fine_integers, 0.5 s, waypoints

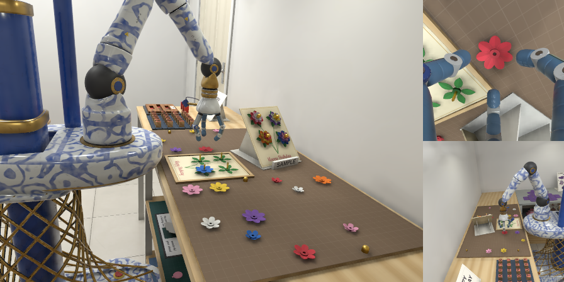R 405 109 70, 0 -1 -100, 88 47 -1, 59, tips 0 -37 147, 33 18 146, -33 19 147. Base. Camera 108 -894 402, 29 90 -32, 96 -28 7
40532,10856,6954,-16107,-26970,112,5892,0,-3740,14667,3251,1846,14637,-3254,1884,14658,0,0,0

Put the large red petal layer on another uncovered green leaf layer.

40486,11121,2846,-16422,-26791,73,5932,0,-3765,14717,3343,1903,14698,-3349,1914,14693,24,8,0
